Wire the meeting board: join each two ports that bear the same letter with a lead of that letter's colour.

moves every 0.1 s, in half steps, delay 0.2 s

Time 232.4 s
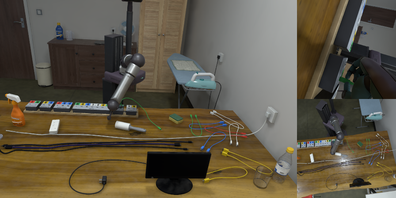C526 R460707637560547565425503567006t514532606i518561609m506545563r490543556l478541551e488611628

R544448456446464503500t502500500m500499507r500497505l501498504
R578466468440460503500m500500505r500497504l501499504
R597478471436460505500t501500500m500501504r500498503l501499504
R606484468436460505500r500500502
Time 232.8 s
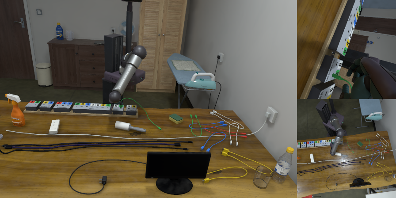C526 R463698628549563560416516551010t516529606i517565608m506543571r490541562l479539556e496593639

R610488466436460503500r500500502
R614492466436460503500l500500501
R616494464436460503500
R616496466436458503500
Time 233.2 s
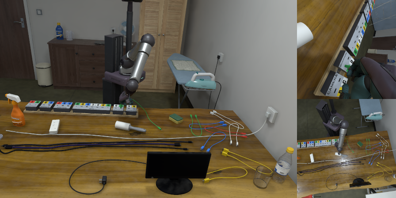C526 R481696621534585541406528520010t517529607i517565608m506544574r490540565l479539559e508579659

R616500464436458503500
R614504466436458503500
R614510466436460503500
R608518466436460503500
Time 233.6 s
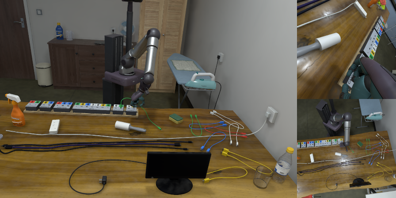C526 R501697614524596513405526485010t517529607i517565608m506544574r490540565l479539559e518576677

R602530468436460503500
R591556473438462503500
R573580480446466503500
R545582486462476500500
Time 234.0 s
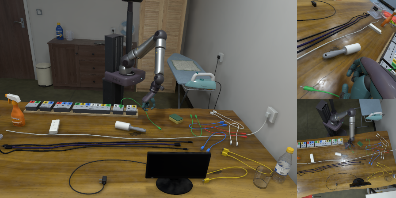C526 R521700606523596481412512454010t517529607i517565608m506544574r490540565l479539559e535588695

R520566491478486499500
R502538494
hold
hold
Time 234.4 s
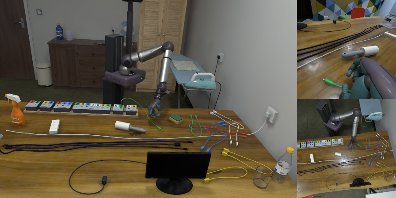C526 R529713604526590465419500441010t517529607i517565608m506544574r490540565l479539559e548608703

hold
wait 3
R496500498
hold
R496500498
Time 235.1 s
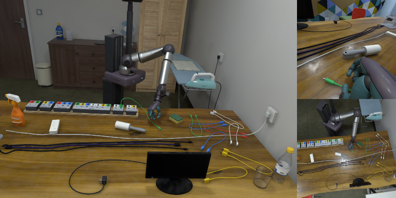C526 R529714603526590464419500441010t517529607i517565608m506544574r490540565l479539559e548609703

R496500498
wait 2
R516514471500502500500
R535530446
R537550442498506498500
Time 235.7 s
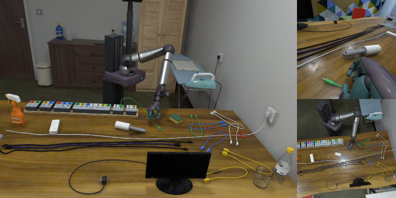C526 R529714603526590464419500441010t517529607i517565608m506544574r490540565l479539559e548609702

R526560461496508498500
R511558483496508498500
R502546494
R498526498500502498500
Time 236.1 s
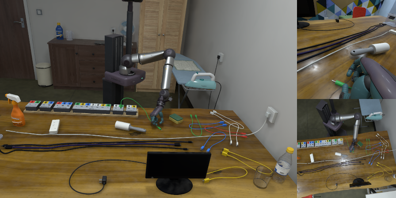C526 R535723594525589462417499444010t517529607i517565608m506544574r490540565l479539559e551621697

hold
hold
hold
hold
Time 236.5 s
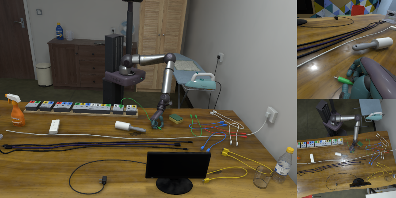C526 R535728594525589461416500445010t517529607i517565608m506544574r490540565l479539559e551624696

hold
R500500500
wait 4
Rt501500500
R498502500
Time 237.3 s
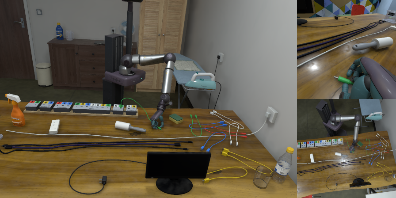C526 R535728594525589461416500445010t517529606i517565608m506544574r490540565l479539559e551624696

R498504500
hold
R498500500t499500500
hold
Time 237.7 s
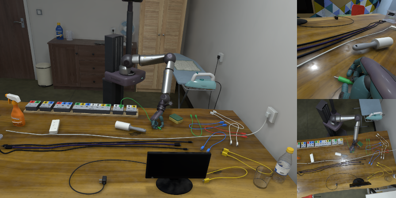C526 R535728594525589461416500445010t518530606i517565608m506544574r490540565l479539559e552625696

Ri500499500
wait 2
Rt499499500
Rt499504500i500495500
Ri501495500
Rt500504500i501495500
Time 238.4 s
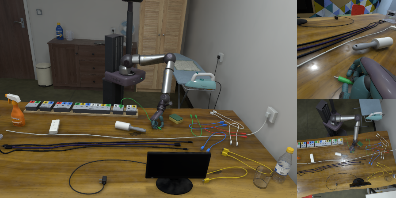C526 R535728594525589461416500445009t517530606i518564608m506544574r490540565l479539559e551625696

R498500500i501495500
Rt500502500i500495500
Rt500501500i500495500
Ri500498499
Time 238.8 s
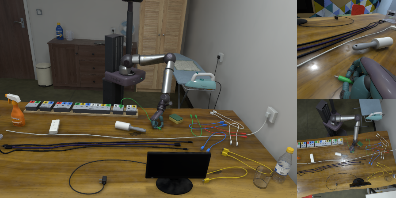C526 R535728594525589461416500445002t518534606i519558608m506544574r490540566l479539559e551624696

Rt500504498i501496497m500500498r500501498l500501498
Rt500505498i501495497m500500497r500500497l501500497
Rt500503499i500497499m500500497l501500497
Rt500502499m500500497r500500497l501500497
